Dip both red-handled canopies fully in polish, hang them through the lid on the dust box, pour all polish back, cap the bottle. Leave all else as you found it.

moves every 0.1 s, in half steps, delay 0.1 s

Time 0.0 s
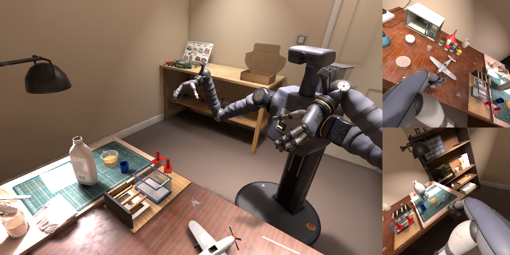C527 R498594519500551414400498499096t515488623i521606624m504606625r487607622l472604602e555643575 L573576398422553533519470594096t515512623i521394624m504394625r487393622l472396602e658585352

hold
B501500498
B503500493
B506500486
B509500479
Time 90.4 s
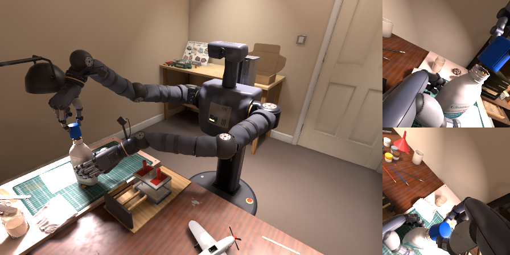C527 R403583408501600500463500407016t516525625i516567625m506545563r490543556l478542551e439580490 L407621407412542522524500597069t515495625i521412626m504412625r488412621l473413610e535603412

R502504500
R502508498502498502500
R502510498
R502510498502500502500
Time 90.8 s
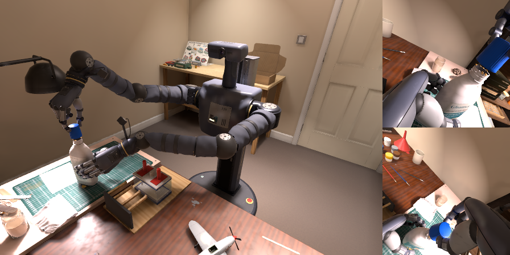C527 R403584408500600500463501407016t516525625i516567625m506545563r490543556l478542551e439580490 L407621407412542522524500597069t515495625i521412626m504412625r488412621l473413610e535603412

R502510500502500502500
R500510502
R500510502
R500510500
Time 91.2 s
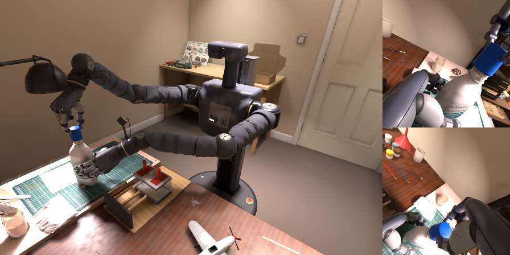C527 R404586408499600501464501407016t516525624i516567625m506545563r490543556l478542551e438582490 L407621407412542522524500597069t515495625i521412626m504412625r488412621l473413610e535603412

R500510500
R500510500
R500508500
R500508500
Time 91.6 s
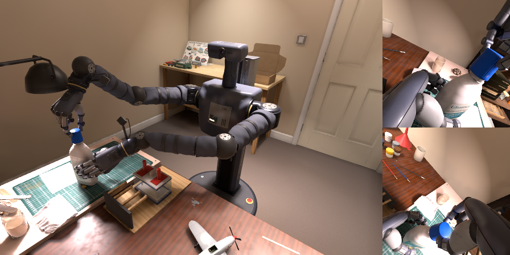C527 R404589408499600502464501407016t516525625i516567625m506545563r490543556l478542551e437584490 L407621407412542522524500597069t515495625i521412626m504412625r488412621l473413610e535603412

hold
hold
hold
hold
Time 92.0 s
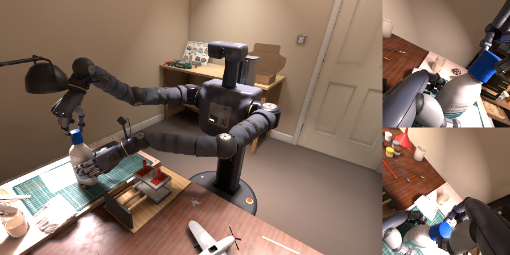C527 R404590408499600501464501407016t516525625i516567625m506545563r490543556l478542551e437585491 L408621407412542522524500597069t515495625i521412626m504412625r488412621l473413610e535603412

Lt500494500i500505500m500508500r500508500l499503499
Lt500490500i500509500m500512500r500512500l499508499
Lt500490500i500510500m500512500r500512500
Lt500490500i500510500m500512500r500512500l500510499
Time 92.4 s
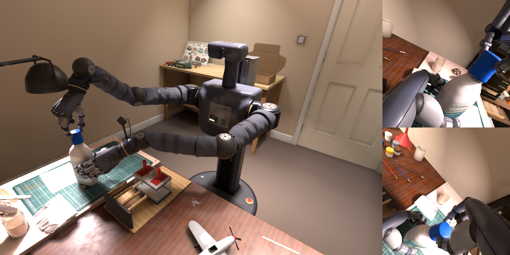C527 R404590408499600502464501407016t516525625i516567625m506545563r490543556l478542551e437585491 L408621407412542522524500597063t515493625i521414626m504415626r488415621l473415610e535603412

Lt500490500i500512500m500511500r500510500l500505500
Lt500490500i500506500m500501500r500505500l500506500
Lt500500499m500502499r500501500l500506500
Lt500492498i500504498m500503498r500501499
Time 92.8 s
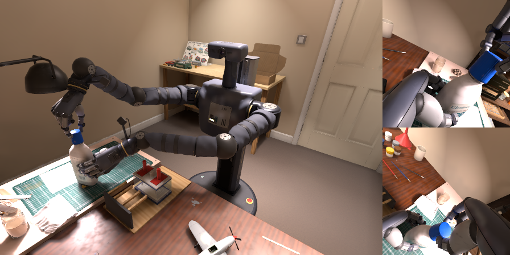C527 R404590408499600502464501407016t516525625i516567625m506545563r490543556l478542551e437585491 L408621407412542521524500597042t515483625i521426626m504427626r488428622l473426609e535603412

Lt501485497i500509498m500507498r500503499
Lt501479496i500512497m500508498
hold
Lt501479496i500512498m501508498l500501500
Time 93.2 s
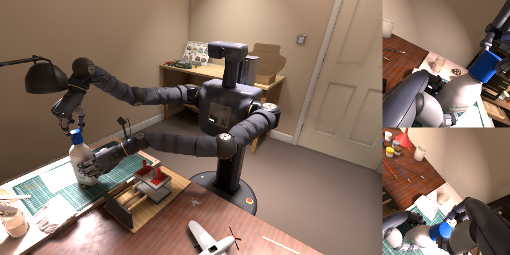C527 R404590408499600502464501407016t516525625i516567625m506545563r490543556l478542551e437585491 L407621407412542521524500597041t516482624i521427625m504427625r487428621l473431609e535603412

hold
hold
R500502500500540500500t502517496i502483495
R500502500500578500500t502523493i503477492
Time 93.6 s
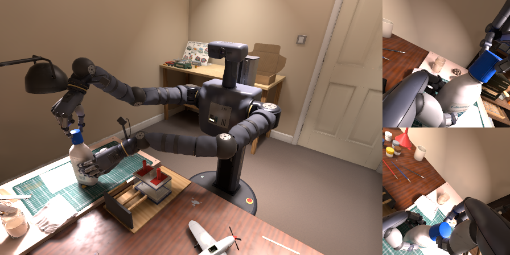C527 R404590408499600502464501407016t516525625i516567625m506545563r490543556l478542551e437585491 L408621407412542521524500597040t516482625i521427626m504427626r487428621l472432609e535603412

R500502498500594500500t503524492i503476491
R500502498500596500500t503525492
R500502498502596500500
R500502498502590500500t503526492i504475491
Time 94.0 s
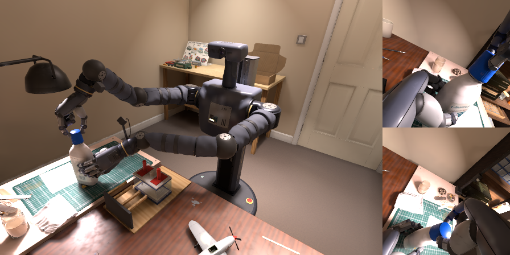C527 R404590408501600502421502439016t515525624i515566625m506545563r490543556l478542551e441584486 L408621407412542522524500597040t515482625i521427626m504427626r487428622l472432609e535603412

R500502498500568502500
R502502500500544502500
R500502502502532500500
R500502500502528500500t504524493i504476492
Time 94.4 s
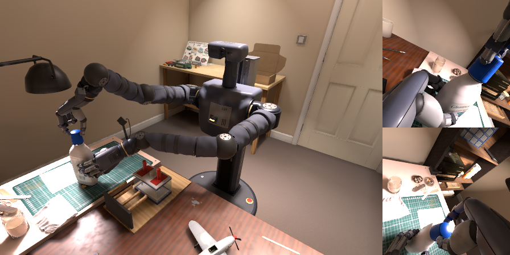C527 R404590408501600501400501494016t514525624i515566625m506545563r490543556l478542551e451577477 L408621407412542522524500597040t516482625i521427626m504427626r487428622l472432609e535603412

R500502496500526500500
R502502500500520500500e570456470
R504502502500510502500t505523493i504477492
Re511494495
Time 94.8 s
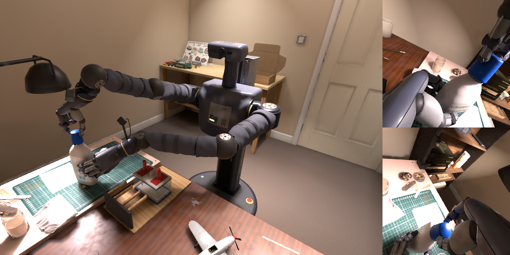C527 R404590408502600502401502513016t514525624i515567625m506545563r490543556l478542551e464568471 L408621407412542522524500597040t515482625i521427626m504427626r487428622l472432609e535603412

Rt504522494i504478493 Le502492502
Rt503523493e504498497
hold
Ri503477492
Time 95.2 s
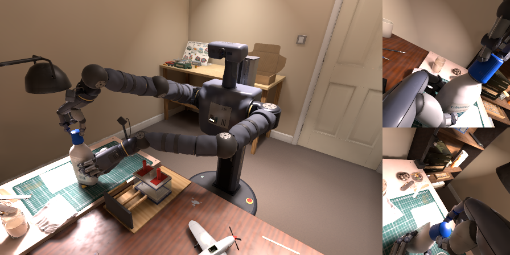C527 R404590408501600501401501514016t516525624i516567625m506545563r490543556l478542551e467567471 L408621407412542522524500597040t515482625i521427626m504427626r487428622l472432609e535602412

hold
R502500500t503524493i503476492
R500500500
hold
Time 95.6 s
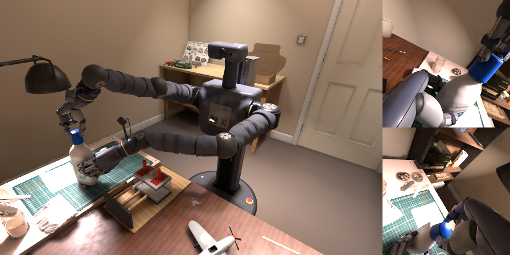C527 R404590408501600501401501514016t515525624i515567625m506545563r490543556l478542551e466567471 L408621407412542522524500597040t516482625i521427626m504427626r487428622l472432609e535602412

hold
hold
R500500500
hold
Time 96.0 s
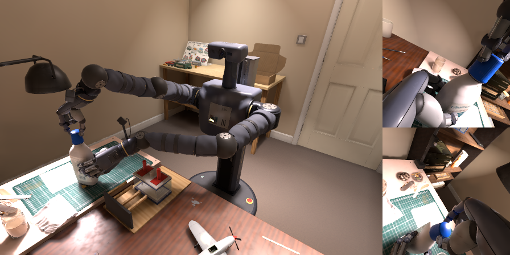C527 R404590408501600501401501514015t515526624i515567625m506545563r490543556l478542551e466567471 L408621407412542522524500597040t516482625i521427626m504427626r487428621l472432609e535602412

hold
Rt502519495i503480494
Rt501507498i501492498
Rt500499500i500501500
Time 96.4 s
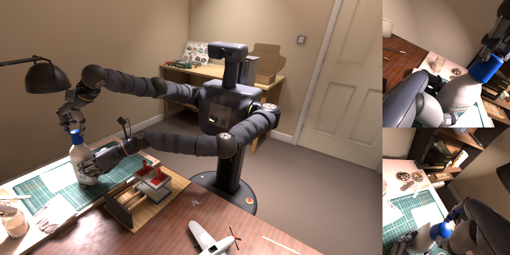C527 R404590408501600501401501514016t515525624i515567625m506545563r490543556l478542551e466567471 L408621407412542522524500597040t516482625i521427626m504427626r487428621l472432609e535602412

Rt500498500i500502500
Rt500497500i500503500
Rt500496500i500504500
Rt500493500i500508500m500499505r500499502l500499501
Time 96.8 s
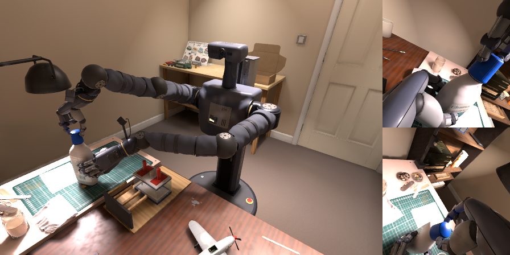C527 R404590408501600501401501514019t515523624i515570625m506545563r490543556l478542551e466567471 L408621407412542522524500597040t516482625i521427626m504427626r487428621l472432609e535602412

Rt500495500i500506500m500499506r500498506l501498505
Rm500500507r500498504l500498504
Rm500500506r500497504l501498506
Rm500500505r500498504l500500503
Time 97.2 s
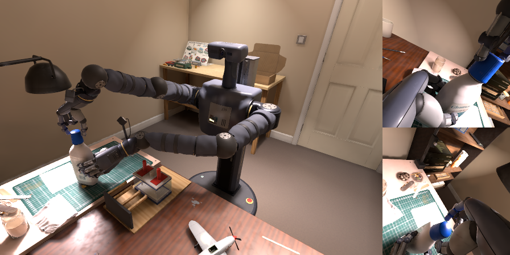C527 R404590408501600501401501514028t515517624i515577625m506544568r490541560l478540554e466567471 L408621407412542522524500597040t516482625i521427626m504427626r487428621l472432609e535602412

R500498498500492500500m500500504l500500503e460528511
R500500500500484500500m500500502l500500502e426556525
R498506504500480500500r500500502
R500502504500478498500r500501501l501500501
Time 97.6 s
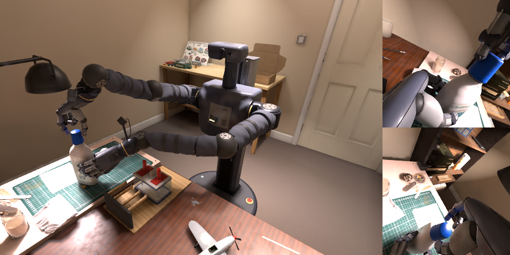C527 R404590408501600502400501508029t515517624i515577625m506544574r490539564l478540558e459573473 L408621407412542522524500597040t516482625i521427626m504427626r487428621l472432609e535602412

R504500500500478498500r500501501l501500501
R502500500500478500500r500501501
R500504500500478500500
R500502502498478500500
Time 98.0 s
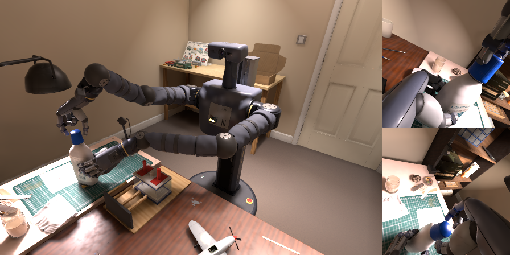C527 R404590408501600502400501491029t515517624i515577625m506544574r490540565l479539559e451580477 L408621407412542522524500597040t516482625i521427626m504427626r487428621l472432609e535602412

R500500500498460500500e464524528
R500500500498432500500
R500502502500416500500
R500502502500412498500
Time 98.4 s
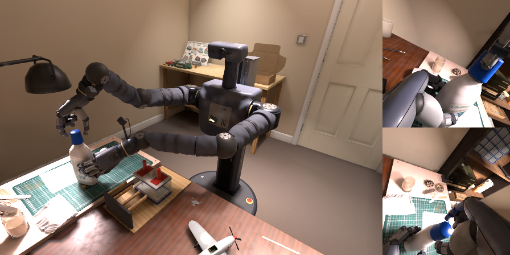C527 R404590408500600501405501468029t515517624i515577625m506544574r490540566l479539560e443585483 L408621407412542522524500597040t516482625i521427626m504427626r487428621l472432609e535602412

R500500500498410498500
R500500500496412500500
R498500500496438500500
R500500500498474500500
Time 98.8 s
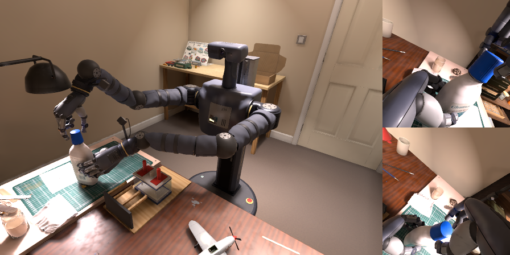C527 R404591408500600501446501416029t515517624i515577625m506544574r490540566l479539560e438589489 L407621407412542522524500597040t516482625i521427626m504427626r487428621l472432609e535602412

R502498500500494500500 Lt501479495i499512497r501503499
R500498500
hold
Rt500502500i500498500
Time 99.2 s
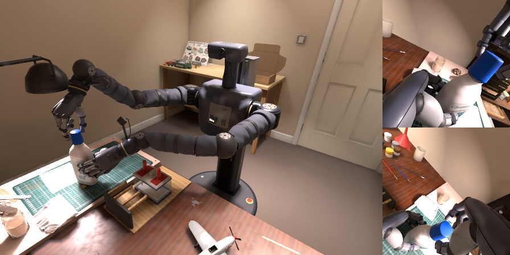C527 R403591408500600500463500407029t515517624i515577625m506544574r490540566l479539560e438589489 L407621407412542522524500597040t516482625i521427625m504427626r488428621l472432609e535602412

Rt500510500i500490500
Rt500512500i500488500
Rt500504500i501496500
Rt501510497i502490497m500500498r500500498l500500498
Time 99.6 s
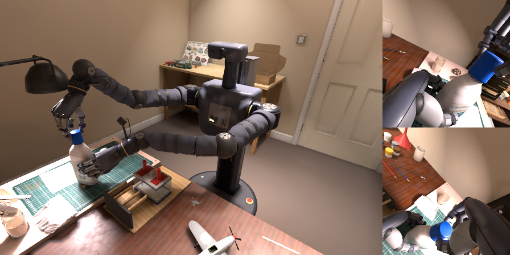C527 R403591408500600500463500407018t515523624i515570626m506544574r490540566l479539560e438589489 L407621407412542522524500597040t516482624i520427625m504427626r488428621l472432609e535602412

Rt502519494i503481494m500500497r500500497
R500500500500502500500t502524492i503477492l501500497
R502500500500528500500m500500497r500500497
R502500500500566500500t502524493i503476492m500500497r500500497l501501498e500502498
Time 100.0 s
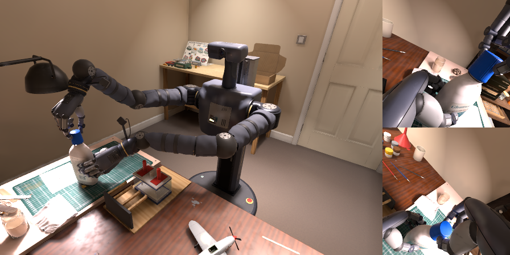C527 R403591408500600500463500407016t515525624i515568625m506544571r490540563l479540557e438589489 L407621407412542522524500597040t516482624i520427625m504427626r488428621l472432609e535602412

R502500500500588500500t503524493m500500497l500500498
R500500500500594500500t504524493m500500497r500500497l500500498
R500500498500594500500
R502500498500594500500i504477492m500500497r500501497l500501498
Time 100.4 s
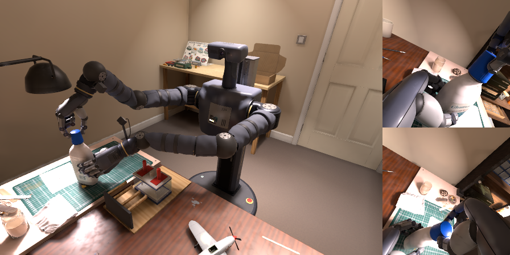C527 R404591408500600500423500436015t514525624i515567625m507544568r490540561l479540555e440588487 L407621407412542522524500597040t516482624i520427625m504427626r488428621l472432609e535602412

R502500500502574500500
R502500500502546500500m500500497l500501498
R502500500500528500500
R502500502500524500500t504525492m500501498r499501499l500501498
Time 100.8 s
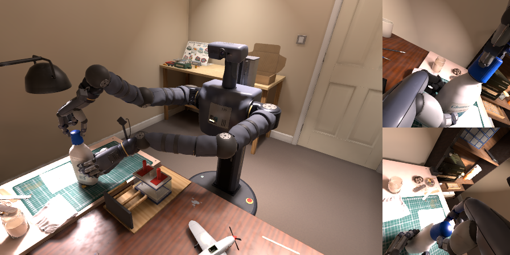C527 R404591408500600500400500493015t514525624i515567625m507544565r490541558l479541553e450581478 L408621407412542522524500597040t516482624i520427625m504427626r488428621l472432609e535602412

R500500500502524500500
R500500498500524500500
R502500498500522500500r500501499
R502500500500518500500e574444473
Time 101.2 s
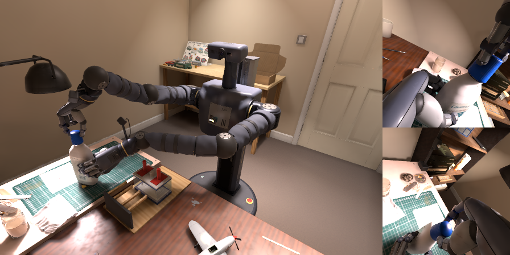C527 R404591408500600500401500511016t514525624i515567625m507545563r490541557l478542551e457576474 L408621407412542522524500597040t516482624i520427625m504427626r488428621l472432609e535602412

R502500502500510500500e559458481
Re523484493
hold
R500500500
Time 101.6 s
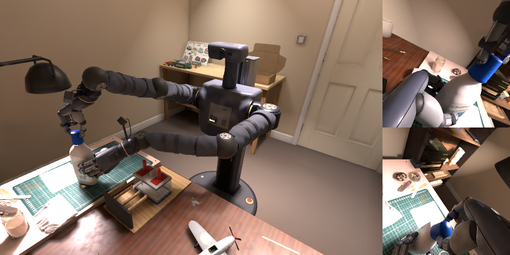C527 R404591408500600500402500520016t514525624i515567625m507545563r490542556l478542551e467568470 L408621407412542522524500597040t516482624i520427625m504427626r488428621l472432609e535602412

Rt504519495i503483495r500501500
Rt501507499i501494499
Rt500499500i500501500r500499500
Rt499498500i499502500r500499500
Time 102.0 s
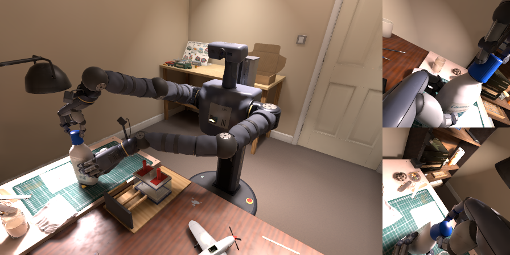C527 R404591408500600500402500519016t515525624i515568625m507545563r490543556l478542551e467568470 L408621407412542522524500597040t516482624i520427625m504427625r488428621l472432609e535602412

Rt500497500i500503500 Lm499507499
Rt500496500i500503500
Rt500494500i500506500m500499505r500500503l500498504
Rt501495500i500505500m500498507r500499504l500499503
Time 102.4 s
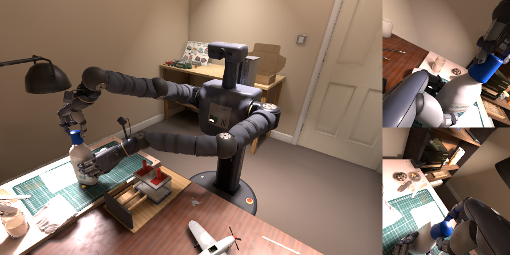C527 R404591408500600500402500519021t514522624i515572625m507545563r490542556l478542551e467568470 L408621407412542522524500597040t516482624i520427625m503427626r488428621l472432609e535602412

Ri500503500m500499509r500499507l501498506
hold
Rm500501504r500499504l500500503
R499498496500492500500r500500502l500500502e458530515
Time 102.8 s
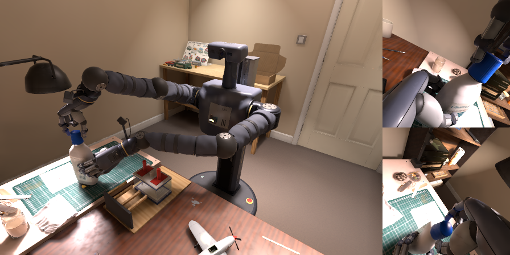C527 R404591408500600500402501519027t515517624i515576625m507543572r490541563l479539556e467568470 L408621407412542522524500597040t516482624i520427625m503427626r488428621l472432609e535602412

R500498500500484500500m500500502r500500502l500500502e420556528
R497502506500482500500r500500502
R500502504500480500500
R502500500500480500500
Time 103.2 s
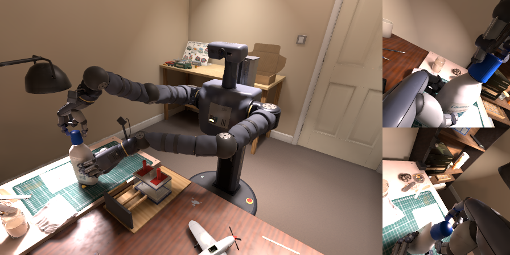C527 R403591408500600500401500510028t515517624i515576625m507544574r490540565l478539559e456576474 L407621407412542521524500597040t516482624i520427625m503427626r488428621l472432609e535602412

R502500500500480500500
R500500502500480500500 Lt500479496m501507498r500502500
R500498502500480500500
R500500500500480500500
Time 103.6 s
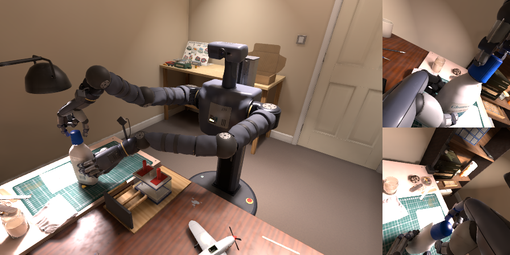C527 R404591408500600500400500495028t515517624i515576625m507543574r490540566l478539559e450581478 L407621407412542522524500597040t516482624i520427625m503427626r488428621l472432609e535602412

R500500500500458498500e466516530
R500500500500430498500
R498500502500412500500
R498498500500408500500
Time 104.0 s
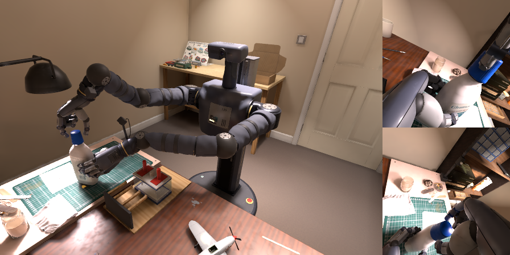C527 R404591408500600501407500463028t515517624i515576625m507543574r490540566l478539559e443585484 L408621407412542522524500597040t516482624i520427625m504428626r488428621l472432609e535602412

R500498498498408500500
R500498500498408500500
R500500500498434500500
R500498500498472500500
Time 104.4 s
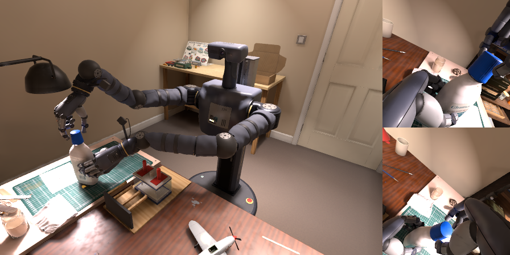C527 R404591408500600501452500412028t515517624i515576625m507543574r490540566l478539559e437589490 L408621407412542522524500597040t516482624i520427625m504428626r488428621l472432609e535602412

hold
hold
Rt500502500i500499500
Rt500510500i500490500
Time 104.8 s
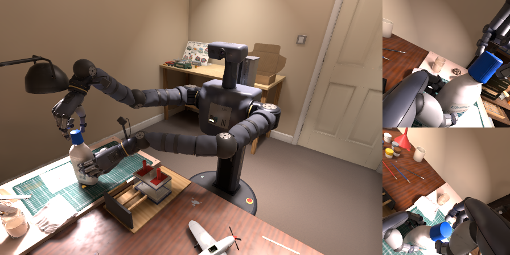C527 R404591408500600500463499407028t515517624i515576625m507543574r490540566l478539559e437588490 L408621407412542522524500597040t516482624i520427625m504428626r488428621l472432609e535602412

Rt500512500i500488500
Rt500504500i500496500
Rt501511497i502490497m500500497r500500498l501500498
Rt502520494i503481494r500500497
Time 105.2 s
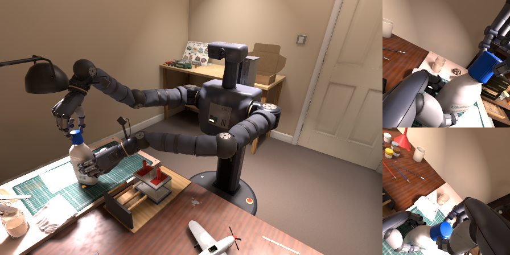C527 R404591408500600500463499407017t515524625i515569626m507543574r490540566l478539559e437588490 L408621407412542522524500597040t516482624i520427625m504428626r488428621l472432609e535602412

Rt502524492i503477492m500500497l501500497
R500500500500528500500t502524492i503477492m500500497r500500497
R500500500500566500500i504477492m500500497r500500497l500500498
R500500498500588500500t503524493m500500497l500500498
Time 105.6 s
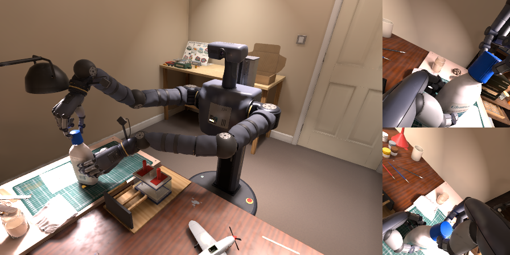C527 R404591408500600500456500410015t515526624i515568625m507544571r490540563l479539556e437589490 L407621407412542522524500597040t516482624i520427625m504428626r488428621l472432609e535602412

R500500498500594500500m500500497r500500497l500500498
R500500498502594500500
R498500498502594500500m500500497r500501497l500501498
R500500500502578500500
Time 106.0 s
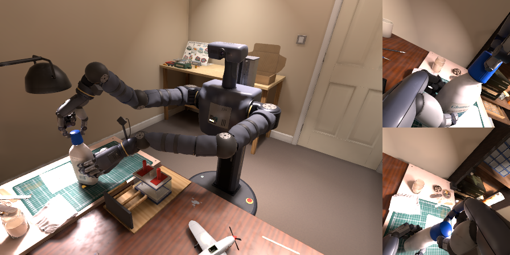C527 R404591408500600500409500458015t514526624i516568625m507544567r490540560l479540554e442586484 L407621407412542522524500597040t516482624i520427625m504427626r488428621l472432609e535602412

R500500500500554502500m500500497r500501498l500501498
R500500500500540500500
R500500500500536500500t505525492m500501498r499501499l500501499 Lt499479495i501511498
R500500498502532500500
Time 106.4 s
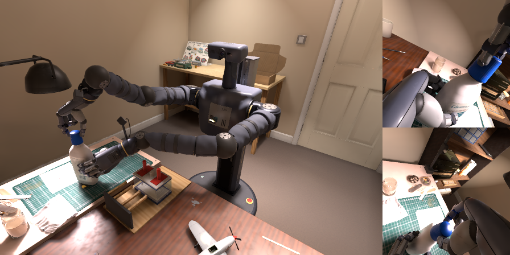C527 R403591408500600500400500502015t514526624i516567625m507544564r491541557l479541552e453578476 L407621407412542522524500597040t516482624i520427625m504427626r488428621l472432609e535602412

R500500500502520500500
Rr500501499
R498500502
hold
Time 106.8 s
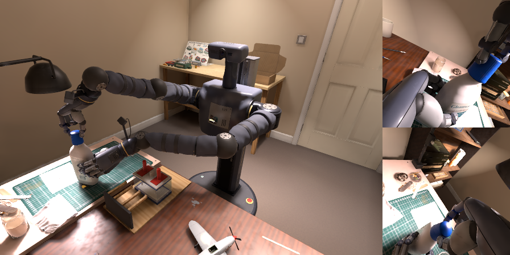C527 R404591408500600500402500518015t514526624i516568625m507545563r490542557l478542551e466569471 L408621407412542522524500597040t516482624i521427626m504427626r488428622l472432609e535602412

hold
Rt503513497i501488497
Rt499500500i500499500
Rt500498500i500501500
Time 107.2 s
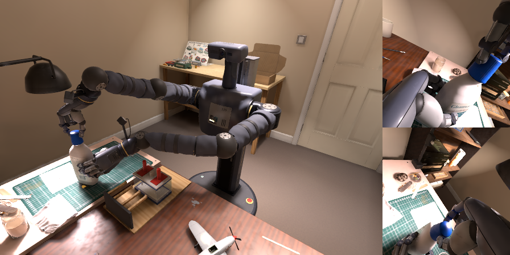C527 R403591408500600500402500518016t514526624i516568625m507545563r490542556l478542551e466569471 L408621407412542522524500597040t516482624i521427626m504427626r488428622l472432609e535602412

Rt500498500i500503500
Rt500497500i500504500
Rt501493500i500507500m500499503r500499502l500499502
Rt501494500i500505500m500500506r500497503l500499504
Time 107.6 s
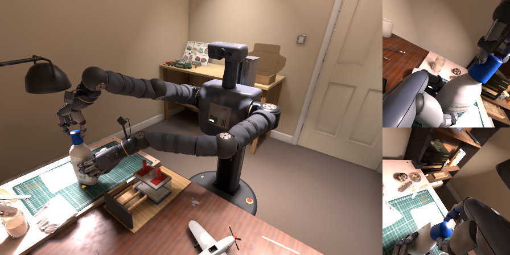C527 R403591408500600500402500518020t514523624i516571625m507545563r490542556l478542551e466569471 L408621407412542522524500597040t515482624i521427626m504427626r488428622l472432609e535602412

Rt501496500m500500506r500499506l500499503
Rm499500506r500499504l501498503
Ri499501500m499499505r500500503l501498503
R500500496500496500500m500499504r500500502l501499503e481512508
